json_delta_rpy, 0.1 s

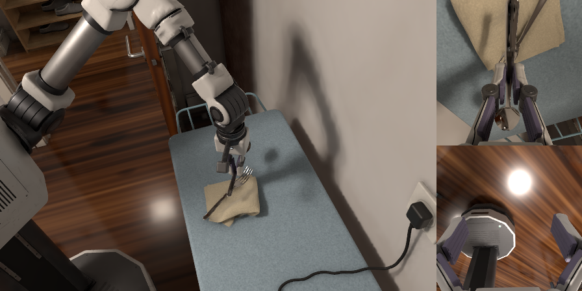R 679 -247 899, 0 0 -100, 0 -100 0, 96. L 506 428 966, -1 0 -100, -97 -25 0, 7. Camera 840 -56 1701, -42 53 -74, 85 51 -11

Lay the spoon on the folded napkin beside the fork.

{"left": {"position": {"x": 2.3, "y": -10.1, "z": 0.4}, "rotation": {"roll": -0.3, "pitch": -0.3, "yaw": -4.0}, "grip": 0.00}}
